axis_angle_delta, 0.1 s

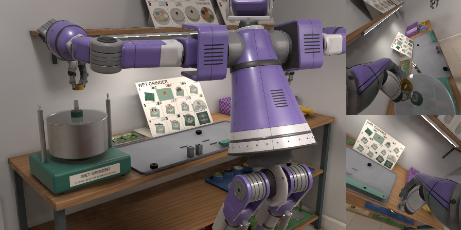R 378 -423 293, 0 0 -100, 99 15 0, 16, tips 15 31 124, 23 62 126, 7 62 125, -10 40 66. L 332 547 357, 0 -1 -100, -72 69 -1, 30, tips 16 -22 124, 24 -68 125, 6 -67 125, -10 -43 56. Base. Camera -1098 742 610, 90 -36 -26, -37 -93 0

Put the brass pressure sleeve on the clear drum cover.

right position: 0.0 0.0 0.0; rotation: -0.12 -0.04 0.99 0.1; thumb: 0.0 0.0 0.0; middle: 0.0 0.0 0.0; ring: 0.0 0.0 -0.1
left position: 0.3 1.1 0.0; rotation: 0.84 0.42 0.34 0.8; gripper: 1.5; thumb: 0.1 -1.5 -0.3; index: -0.1 0.7 -0.2; middle: 0.0 0.6 -0.2; ring: 0.0 0.1 0.1
base: 0.0 0.0 0.0
